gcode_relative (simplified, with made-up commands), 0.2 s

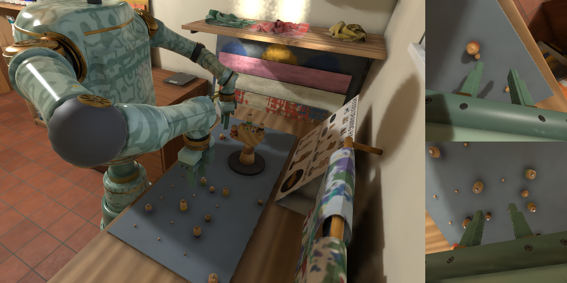R 359 -178 130, 0 1 -100, 30 95 1, 41. L 376 251 63, 0 1 -100, -38 92 1, 41. Base. Camera 483 -671 617, -14 81 -58, 98 19 4

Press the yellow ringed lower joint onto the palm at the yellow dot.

T1 G91 G1 X-23.8 Y-17.0 Z-25.2
